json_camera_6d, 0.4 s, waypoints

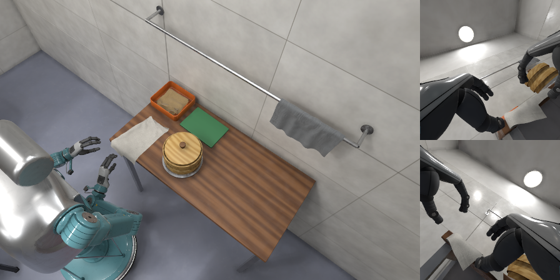R -492 107 1480, 35 -61 71, 16 -71 -68, 54, tips 15 13 125, 22 81 126, 4 81 126. L -584 28 1502, 87 -15 47, -31 57 76, 53, tips 15 -13 124, 21 -81 126, 4 -81 126. Base. Camera 1372, 6 -50 -87
{"right": {"position": [-0.492, 0.107, 1.480], "rotation": [-0.923, -0.355, 0.147, 0.165, -0.711, -0.684], "gripper": 0.054, "thumb": [0.015, 0.013, 0.125], "index": [0.022, 0.081, 0.126], "middle": [0.004, 0.081, 0.126]}, "left": {"position": [-0.584, 0.028, 1.502], "rotation": [0.381, 0.810, -0.446, -0.308, 0.566, 0.765], "gripper": 0.053, "thumb": [0.015, -0.013, 0.124], "index": [0.021, -0.081, 0.126], "middle": [0.004, -0.081, 0.126]}, "base": [0.000, 0.000, 0.000]}

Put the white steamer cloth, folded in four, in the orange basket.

{"right": {"position": [-0.480, 0.078, 1.451], "rotation": [-0.946, -0.305, 0.113, 0.199, -0.816, -0.542], "gripper": 0.052, "thumb": [0.015, 0.014, 0.125], "index": [0.021, 0.080, 0.126], "middle": [0.004, 0.080, 0.126]}, "left": {"position": [-0.583, 0.028, 1.502], "rotation": [0.381, 0.810, -0.446, -0.309, 0.566, 0.764], "gripper": 0.053, "thumb": [0.015, -0.013, 0.124], "index": [0.021, -0.081, 0.126], "middle": [0.004, -0.082, 0.126]}, "base": [0.000, 0.000, 0.000]}
